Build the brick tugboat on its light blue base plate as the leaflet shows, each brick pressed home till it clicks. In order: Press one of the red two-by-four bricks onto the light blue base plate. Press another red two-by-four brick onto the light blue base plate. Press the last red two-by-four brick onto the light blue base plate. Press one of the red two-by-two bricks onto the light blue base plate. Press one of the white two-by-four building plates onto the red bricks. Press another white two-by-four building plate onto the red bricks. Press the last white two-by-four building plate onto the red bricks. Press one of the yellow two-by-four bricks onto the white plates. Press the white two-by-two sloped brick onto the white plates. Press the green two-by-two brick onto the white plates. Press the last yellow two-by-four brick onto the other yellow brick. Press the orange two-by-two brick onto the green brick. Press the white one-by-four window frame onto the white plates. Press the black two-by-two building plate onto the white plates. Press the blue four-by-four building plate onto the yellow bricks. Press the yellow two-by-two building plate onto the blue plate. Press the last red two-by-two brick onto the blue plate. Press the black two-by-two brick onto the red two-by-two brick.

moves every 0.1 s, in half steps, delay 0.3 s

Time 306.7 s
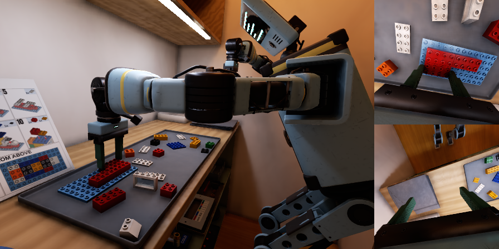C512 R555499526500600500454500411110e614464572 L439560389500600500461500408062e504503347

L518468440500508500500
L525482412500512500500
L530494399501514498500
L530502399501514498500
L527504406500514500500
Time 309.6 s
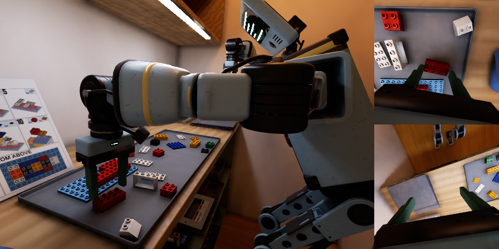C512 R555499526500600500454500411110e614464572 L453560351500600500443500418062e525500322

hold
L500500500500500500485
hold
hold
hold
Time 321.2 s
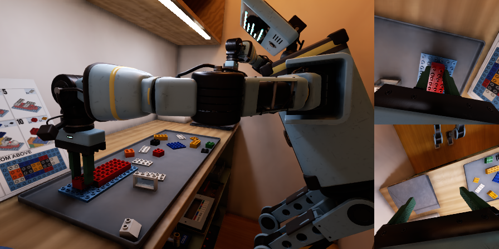C512 R555499526500600500454500411110e614464572 L433560362500600500408500539031e507503342

L500508500
L500516500
L500524500
L500524500500500500500
hold
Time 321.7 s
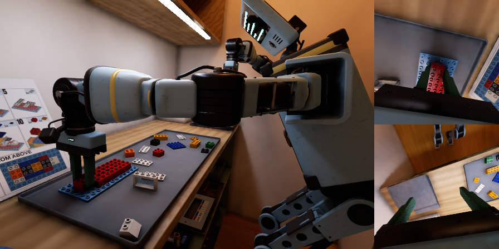C512 R555499526500600500454500411110e614464572 L433562362500600500408500539031e507504342

hold
L500510500
L500502500
L500500500
L500500500498500499510
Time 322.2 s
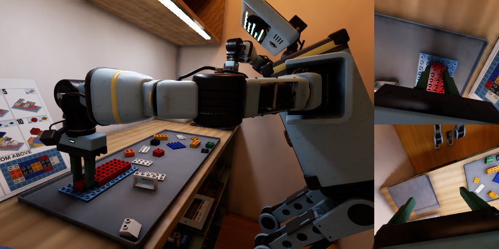C512 R556499526500600500454500411110e614464572 L433562362499600501408499539031e507504342

L500500500498500499508
hold
hold
L500496500
L500478503
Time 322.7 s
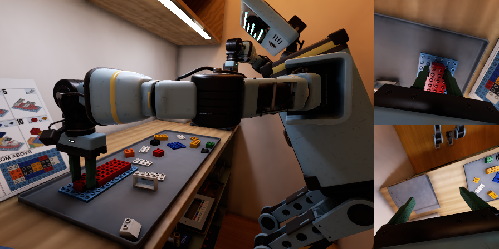C512 R555499526500600500454500411110e614464572 L433562362500600500408500539039e507504342

L505460509502498501524
L522454533
L538458559500496500500
L549474583
L556494594500496500500e508496491
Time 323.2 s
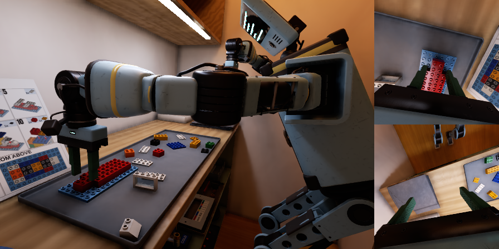C512 R555499526500600500454500411110e614464572 L435555365500600500408500538061e508502340

L560506597500494500500e503498497
L559506596500494500500e494498508
L555508591501496498500
L550510581501496498500
L543524565
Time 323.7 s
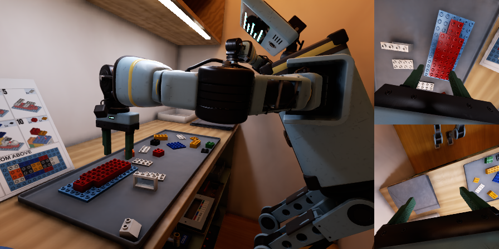C512 R555499526500600500454500411110e614464572 L450552389499600499406499534063e509501339

L529534547500498500500
L517538529
L507534513
L503522503
hold
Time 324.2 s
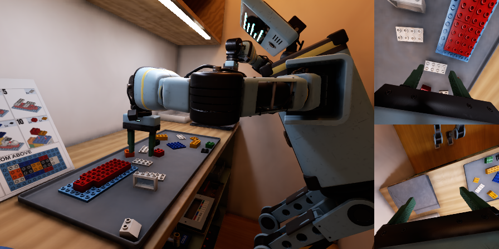C512 R555499526500600500454500411110e614464572 L460559405499600499405500532063e507504343

L500500500
hold
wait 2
L500510500500498500500
L500516500
L500516500
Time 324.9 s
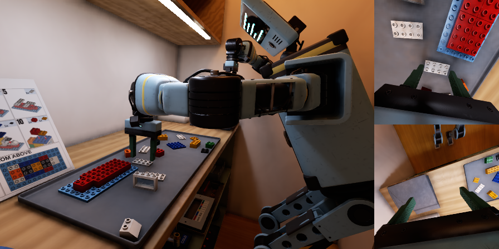C512 R555499526500600500454500411110e614464572 L460562405499600500405500532063e507505343

L499508502
L500504500
L500500500500500500484
hold
hold
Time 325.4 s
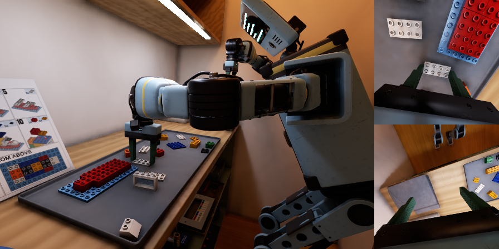C512 R555499526500600500454500411110e614464572 L460565405500600500405500531063e506506343

hold
L500498500
L495480496
L489460488500502500500
L471454472501506498500
L454460455501508498500
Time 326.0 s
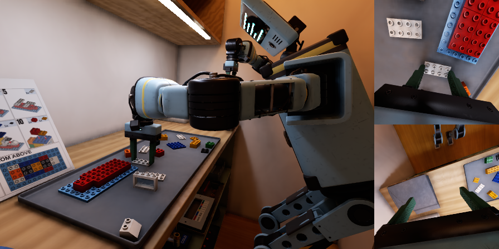C512 R555499526500600500454500411110e614464572 L460564405500600500405500531057e506505343

L448472450500508500500
L450488454499508502500e497488503
L462504464499506502500
L475514477500504500500
L489514488
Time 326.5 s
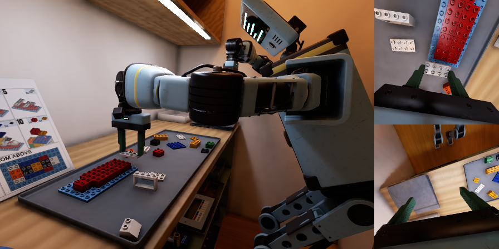C512 R555499526500600500454500411110e614464572 L450554396500600500407500537057e506502343

hold
L500500500499500502500
hold
hold
hold
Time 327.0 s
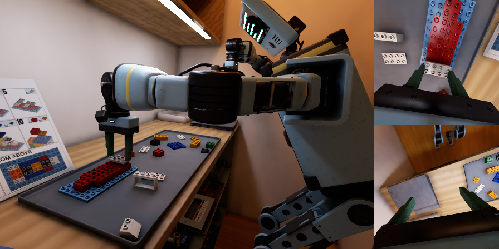C512 R555499526500600500454500411110e614464572 L445556391500600500408500539057e506502343

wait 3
L502502501
L502504501
L500506500
L500508500
L500510500
L500522500
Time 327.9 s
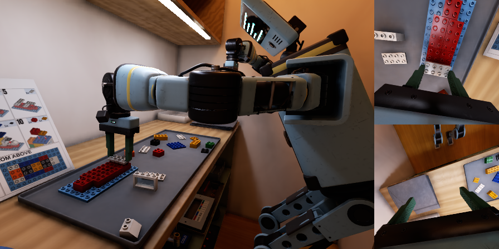C512 R555499526500600500454500411110e614464572 L445557392500600500408500539057e506503343

L500536500
L501538498
L501530498
L501518498
L500504500
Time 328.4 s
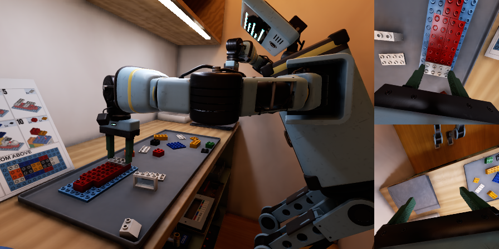C512 R556499526500600500454500411110e614464572 L445558392499600500408499539057e506503343

L500502500
hold
hold
hold
L500502500500500497510
L500502500500500497505
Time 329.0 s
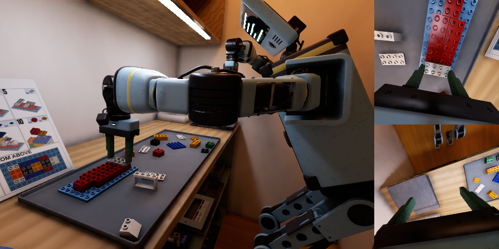C512 R555499526500600500454500411110e614464572 L445558392499600500408499539057e506503343

hold
hold
L502498501
L505480509500502500500
L511462524500506500500
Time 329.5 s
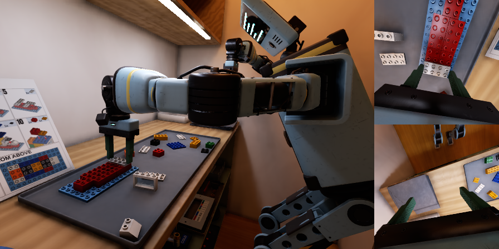C512 R555499526500600500454500411110e614464572 L445558392500600500408500539062e506504344

L526464557502514501500
L542480588500524500500e484490526
L550494607500528500500
L551500613500528500500
L555504614500528500500
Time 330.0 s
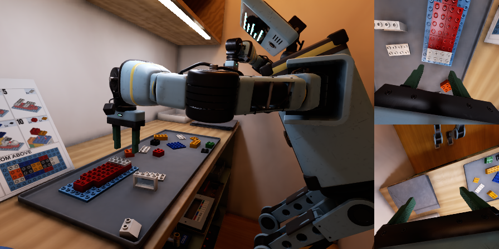C512 R555499526500600500454500411110e614464572 L451552403500600500413500549062e504502347

L555506611500528500500
L555504614501530498500e475502572
L554504615501530498500e476496581
L554504615500528500500
L555506614500528500500
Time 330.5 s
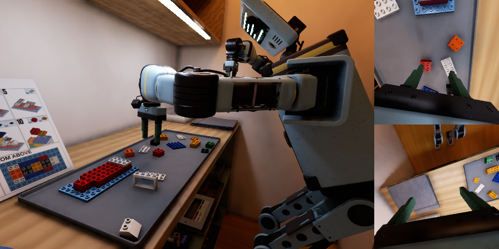C512 R555499526500600500454500411110e614464572 L466553434500600500429500571062e497503363

L553502612500530500500
L553504609500530500500
L553504607503528500500e502502597
L548506600503524500500e507498593
L542514585500520500500e512502581
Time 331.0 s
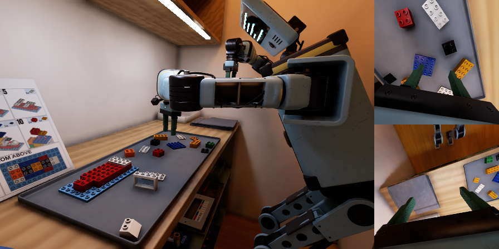C512 R555499526500600500454500411110e614464572 L482553465500600499452501587062e494504389

L533526565500518500500e513510564
L520534542502512501500
L509538520
L502524507
hold
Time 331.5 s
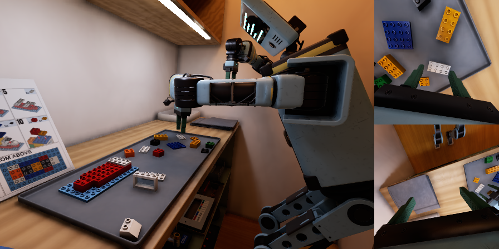C512 R555499526500600500454500411110e614464572 L492559486500600500468500595062e496506408

L501500498500502500500
hold
hold
hold
L500508500
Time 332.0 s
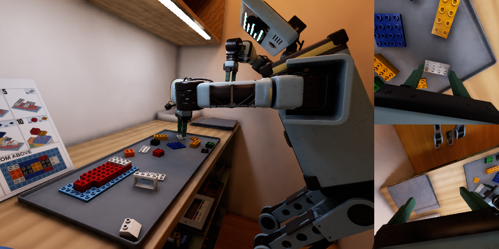C512 R555499526500600500454500411110e614464572 L492562486500600500469500595062e497507409

L501516498
L501514498
L500508500
hold
L500502500500500500485
hold
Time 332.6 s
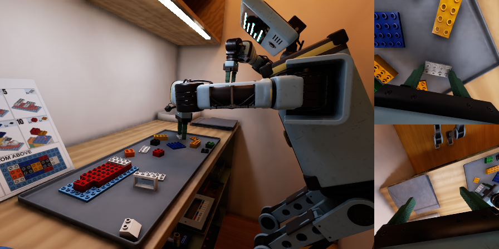C512 R555499526500600500454500411110e614464572 L493565486500600500469500595062e497509409

hold
hold
L498498499
L495478491500498500500
L488458477500494500500
L473458445500488500500
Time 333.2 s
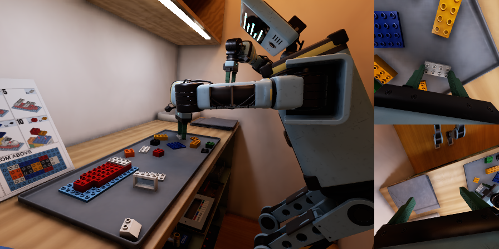C512 R555499526500600500454500411110e614464572 L493565486500600500469500595057e497509409

L459470411501482498500e484482415
L448482392501476498500e488486400
L446488385498474499500e496492397
L446492385498474499500e503496400
L445492384498474499500e509494402
